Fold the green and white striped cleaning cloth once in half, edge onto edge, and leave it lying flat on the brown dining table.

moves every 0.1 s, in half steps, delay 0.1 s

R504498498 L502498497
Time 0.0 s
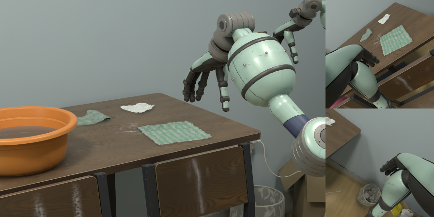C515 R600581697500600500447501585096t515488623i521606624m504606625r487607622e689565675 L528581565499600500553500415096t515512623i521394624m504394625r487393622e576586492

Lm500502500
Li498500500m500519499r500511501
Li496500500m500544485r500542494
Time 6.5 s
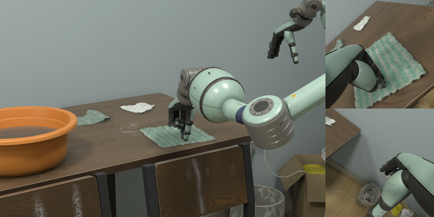C515 R600581697500600499447501584096t515488623i521606624m504606625r487607622e689566675 L514622623500600500538500408000t515459625i516446626m506456575r490460566e557583525

hold
Lt500496498m500500499
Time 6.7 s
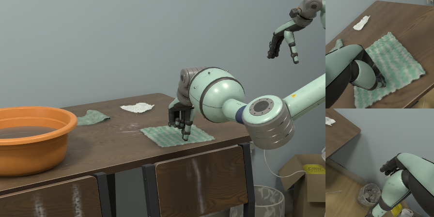C515 R600581697500600500447501584096t515488623i521606624m504606625r487607622e689566675 L514622623500600500538499408000t515458625i516448626m506456575r490460566e557583525

Lt501489496i502513495m500500498r500500498
Lt501484494i503518493m500500497r500500497
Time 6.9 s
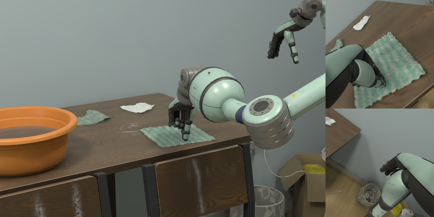C515 R600581697500600499447501584096t515488623i521606624m504606625r487607622e689566675 L514622623501600499538499408000t515458626i516447626m506456575r490460566e557583525

L501502496m500500497r500500497
L500492500t501485495i501514494m500500497r500500497
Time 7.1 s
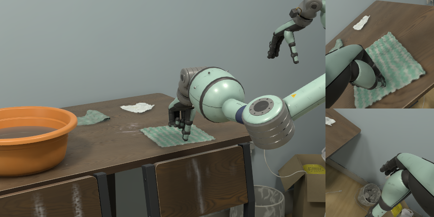C515 R600581697500600499447501584096t515488623i521606624m504606625r487607622e689566675 L514622623501600499538499408000t515458625i518449625m506456573r490460565e557583525

L497476505t501486496i499512495m500500497r500500497
L494460513t502487496i501512496m500500497r500500497
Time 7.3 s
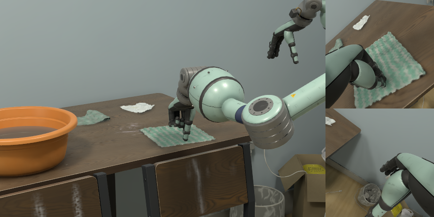C515 R600581697501600499447501584096t515488623i521606624m504606625r487607622e689566675 L514622623501600499538498408000t514459625i518450625m506456571r490460563e557583525

L493452522t502488496i502512495m500500497r500500497
L489452531502500501500m500500497r500499497
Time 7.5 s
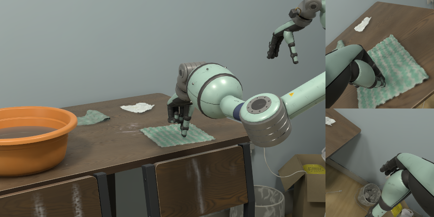C515 R600581697501600499447501584096t515488623i521606624m504606625r487607622e689566675 L513618625501600499538499408000t514457625i518448626m506456569r490460561e556582527

L484456538t501498499i499500500m500500497
L483462544t501498499i500498501m500500501r500499502
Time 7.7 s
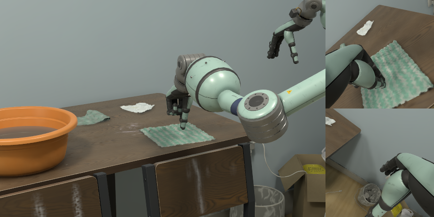C515 R600581697501600500447501584096t515488623i521606624m504606625r487607622e689566675 L512613628501600499539499408000t514460626i517451625m506456567r490460559e555581531

L480470547502500501500m500500505r500500505
L481480545t501495498i501502499m500500506r500501505
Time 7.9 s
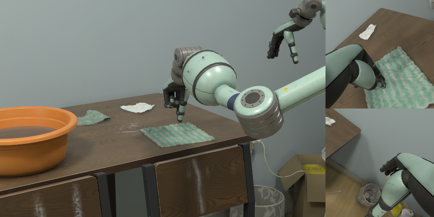C515 R600581697501600500447501584096t515488623i521606624m504606625r487607622e689566675 L510609633501600499538499408000t514460626i517449626m506456566r490459559e554581538

L484488542t501495498i501504499
L487496534502500501500t501494498i501505498m500500501
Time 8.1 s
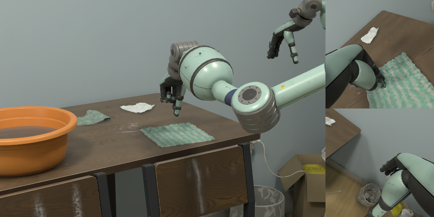C515 R600581697501600499447501584096t515488623i521606624m504606625r487607622e689566675 L508607638501600500538499408000t514459625i517448626m506456570r490459563e554580544

L492500523m500500498r500499499
Lr500499498
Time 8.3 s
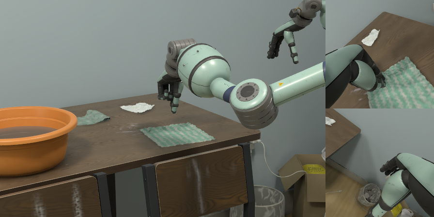C515 R600581697501600499447501584096t515488623i521606624m504606625r487607622e689566675 L506606642501600500538500408000t514459625i517448626m506456572r490460564e554579549

Lt501495498m500500498r500499498
hold
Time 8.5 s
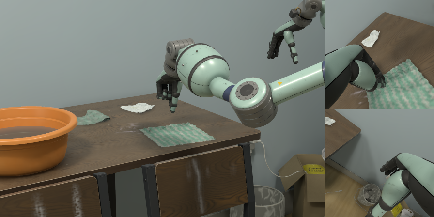C515 R600581697501600499447501584096t515488623i521606624m504606625r487607622e689566675 L505607644501600500538500408000t514458625i517448626m506456570r490459562e554579551

Lm500500499r500500499
hold
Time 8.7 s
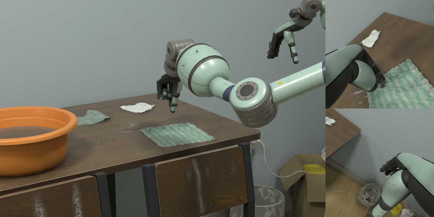C515 R600581697501600499447501584096t515488623i521606624m504606625r487607622e689566675 L505607644500600500538500408000t514458624i517448626m506456569r490459561e554579551

hold
L503496495i501504499
